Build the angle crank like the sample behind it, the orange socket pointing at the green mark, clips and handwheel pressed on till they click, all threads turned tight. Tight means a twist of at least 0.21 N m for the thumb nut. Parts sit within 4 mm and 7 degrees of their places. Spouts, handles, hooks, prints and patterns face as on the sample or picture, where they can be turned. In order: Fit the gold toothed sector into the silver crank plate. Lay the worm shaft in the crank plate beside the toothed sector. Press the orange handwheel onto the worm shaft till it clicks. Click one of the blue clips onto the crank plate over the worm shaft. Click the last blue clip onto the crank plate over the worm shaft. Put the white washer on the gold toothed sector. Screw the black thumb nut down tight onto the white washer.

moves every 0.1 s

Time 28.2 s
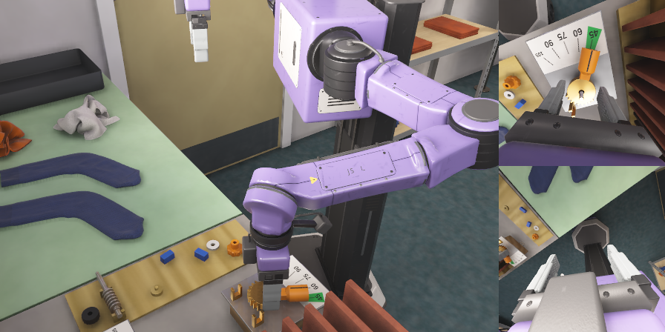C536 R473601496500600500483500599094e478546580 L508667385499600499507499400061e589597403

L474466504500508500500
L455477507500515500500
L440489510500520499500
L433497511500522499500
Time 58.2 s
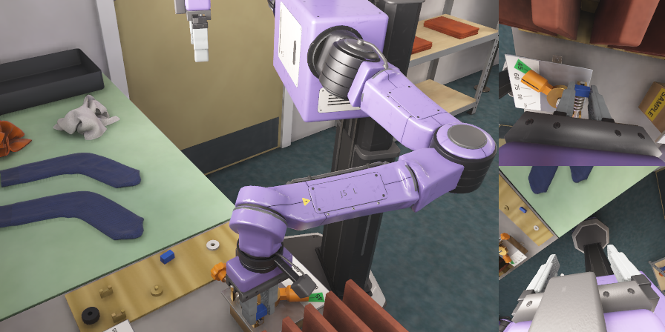C536 R473601496500600500483500599094e478546580 L503667372500600499416499445027e583606400

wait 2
L500509500
L500513501
L500517501
L500519501
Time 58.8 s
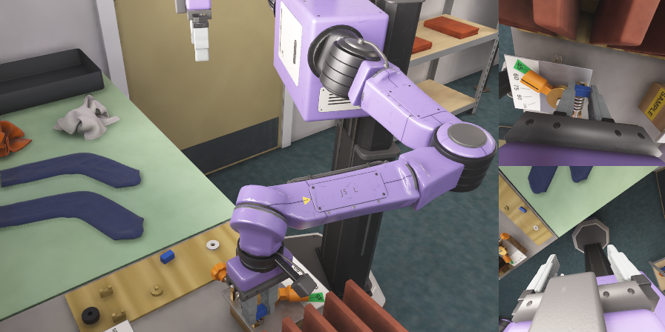C536 R473600497500600500483500599094e477546580 L503667372499600498416498445027e583606400

L500519501502499499500
hold
L501514501
L500508501
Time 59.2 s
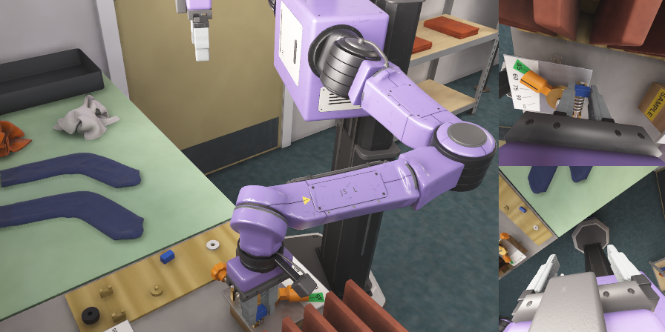C536 R473601497500600500483500599094e477546580 L503667372499600498416498445027e582606400

L500507501
L500507501502500499500
hold
hold
hold
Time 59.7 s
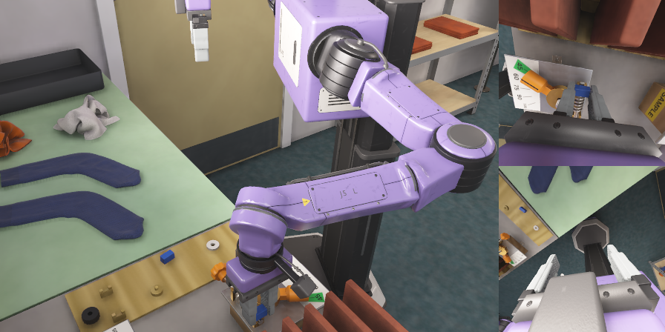C536 R473601496500600500483500599094e478546580 L503667372500600499416499445027e582606400

L500502501
L500499501
L500498501
hold
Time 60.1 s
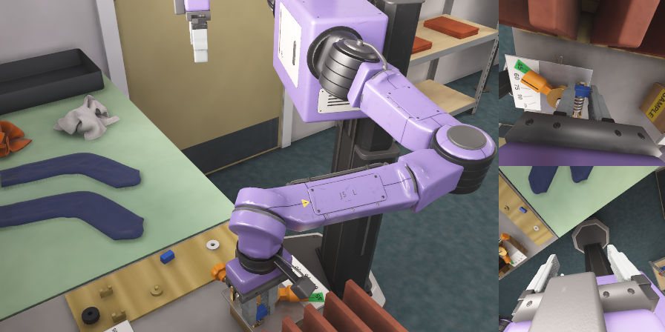C536 R473601496500600500483500599094e478546580 L503667372500600500416500445027e582606400

hold
hold
L500498501500500500510
hold
hold
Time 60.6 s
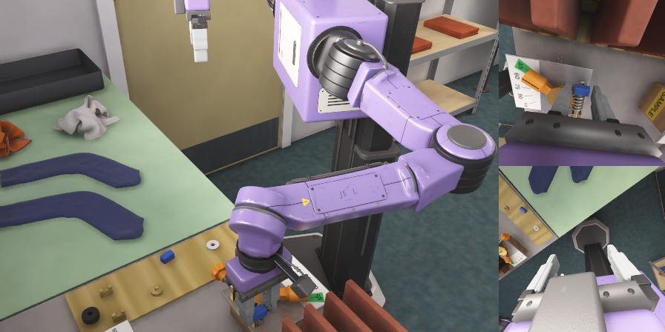C536 R473601496500600500483500599094e478546580 L503666372500600500416500445037e583606400

hold
hold
hold
L500493500
L498486502500500500505
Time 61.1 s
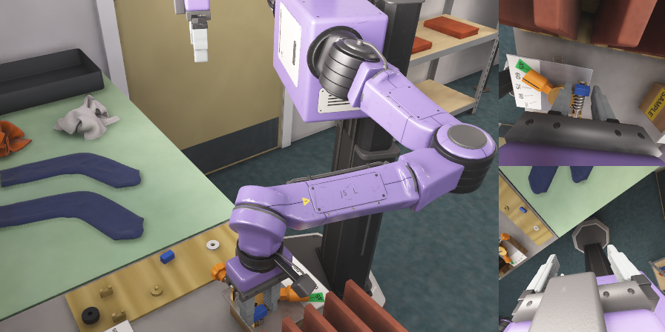C536 R473601496500600500483500599094e478546580 L503666372500600500416500445037e583606400

L490480512500499500500
L479479523500498500500
L466484537500496500500
L456491546500495500500
